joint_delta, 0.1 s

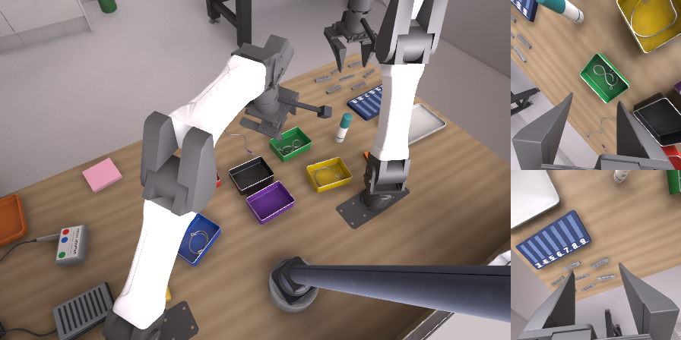R joints -27 33 59 88 90 -13, 381 -475 134, -1 0 -100, 25 97 0, 75. L joints 59 47 48 63 91 89, 311 -198 102, 21 -33 -92, -46 79 -39, 75. Camera -82 149 646, 48 -31 -82, -53 -85 1

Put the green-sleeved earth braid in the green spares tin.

R500500500500500500499 L480443547500493485499
